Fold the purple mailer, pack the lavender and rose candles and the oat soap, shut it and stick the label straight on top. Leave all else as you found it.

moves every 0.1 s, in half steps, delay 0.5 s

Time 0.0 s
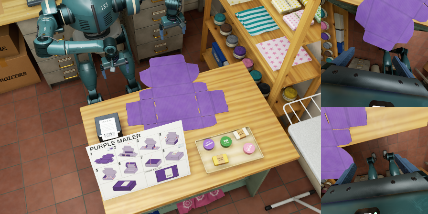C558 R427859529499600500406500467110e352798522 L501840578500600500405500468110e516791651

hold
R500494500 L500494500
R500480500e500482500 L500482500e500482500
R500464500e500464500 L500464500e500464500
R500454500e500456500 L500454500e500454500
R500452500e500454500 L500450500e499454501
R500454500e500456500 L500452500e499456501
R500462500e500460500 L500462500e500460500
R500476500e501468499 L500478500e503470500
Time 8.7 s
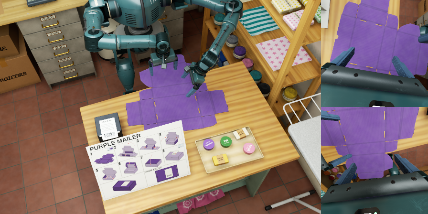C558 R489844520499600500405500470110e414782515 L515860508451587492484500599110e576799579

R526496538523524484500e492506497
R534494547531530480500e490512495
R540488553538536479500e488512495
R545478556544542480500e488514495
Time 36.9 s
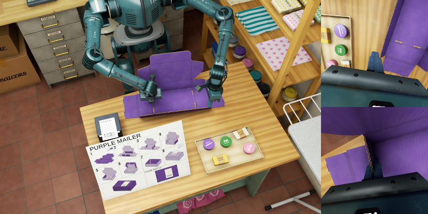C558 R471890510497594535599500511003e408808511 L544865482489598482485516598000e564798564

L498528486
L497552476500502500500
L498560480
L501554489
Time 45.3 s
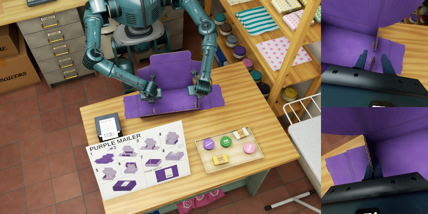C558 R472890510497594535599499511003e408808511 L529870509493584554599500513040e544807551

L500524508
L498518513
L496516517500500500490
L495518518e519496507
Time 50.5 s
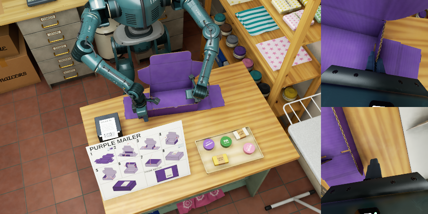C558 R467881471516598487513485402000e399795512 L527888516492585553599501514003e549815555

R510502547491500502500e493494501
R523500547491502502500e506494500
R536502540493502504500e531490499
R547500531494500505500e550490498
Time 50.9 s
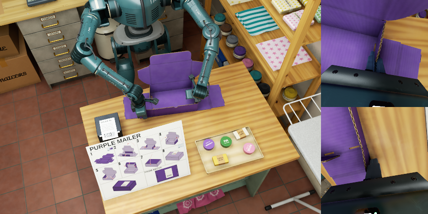C558 R464887480515599499515496401000e397798511 L527888516492585553599501514003e549815555

R550500520494500505500e557492500
R549500507493500507500
R547502495495500507500
R548502484498500507500
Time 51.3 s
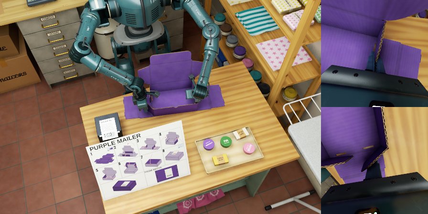C558 R466888491513599494514492401000e396796512 L527888516492585553599501514003e549815555

R542502472
R534502469500500503500
R520502477
R505494493
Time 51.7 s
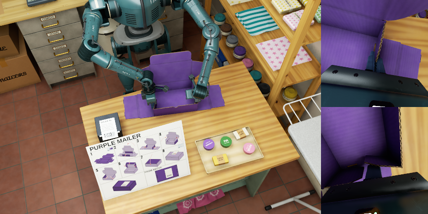C558 R476888496508599488514487402000e408794512 L527888516492585553599501514003e549815555

R488452508499500499500
R472410517500504497500e452428503
R452408519502520496500
R438428515504538496500
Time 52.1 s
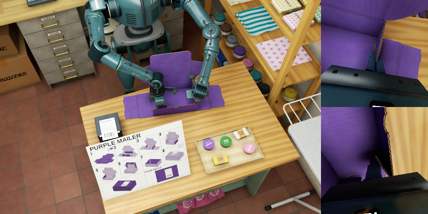C558 R485888491505599487514487402000e417798513 L527888516492585553599501514003e549815555

R433458509507550493500
R433482504507556493500e436474509
R433494501507558493500e440480511
R433496501510558493500e437490511
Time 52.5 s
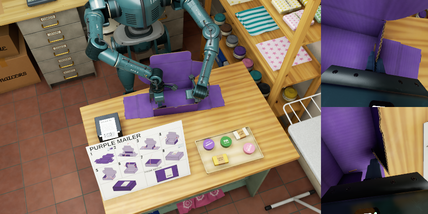C558 R483878493505599487513486402000e413790513 L527888516492585553599501514003e549815555

R436502501515556489500e430502512
R439508501516554485500e417522513
R442516501519550480500e404544516
R445520501523546474500e405546523
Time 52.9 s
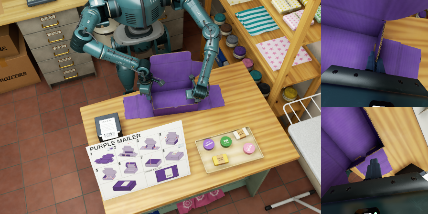C558 R468867495506599488478490403000e398781515 L527888516492585553599501514003e549815555

R449522503524544470500
R450522502526542469500
R450524502527542467500
R449522500526542469500
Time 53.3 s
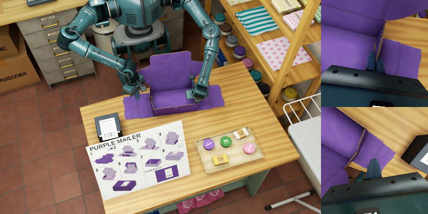C558 R454867496510599495439502421000e382782517 L527888516492585553599501514003e549815555

R449522500526542469500
R453520499524540470500
R472512499514524482500
hold
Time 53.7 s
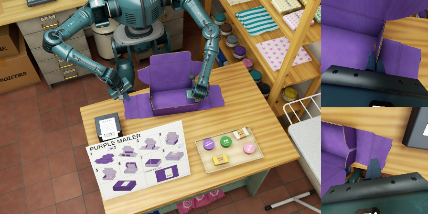C558 R442871497532595506419530449000e361792524 L527888516492585553599501514003e549815555

R503502497500500500500
hold
hold
R504510499502500496500 L501510501503500506500
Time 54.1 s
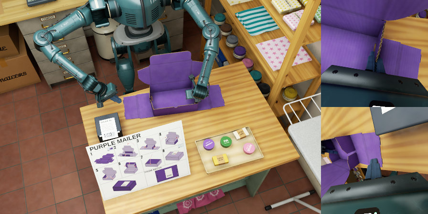C558 R431875497556582509419557485000e346802535 L527888516492585553599501514003e549815555

R504518499500500492500 L501508501501500513500
R506522500502500490500 L501508501500500518500
R507522499502500490500 L501506501500500518500
R509520498501500489500 L500506503500500518500
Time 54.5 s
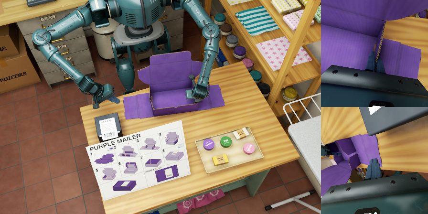C558 R430876497558581508420559488000e345803537 L527888516492585553599501514003e549815555

R511524501501500489500 L500504503501500516500
R528536504502500490500e519514480 L500504503501500510500
R546546507502500493500e531518469
R558532507500500494500
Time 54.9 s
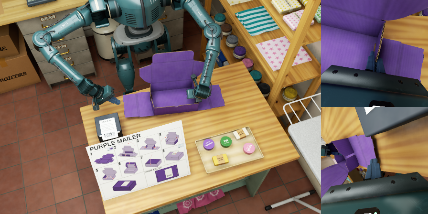C558 R431879497562578509423563489000e345805537 L528888516486584552599508514003e551816556

R558508507500500497500
R552488507
R544476507
R537466505
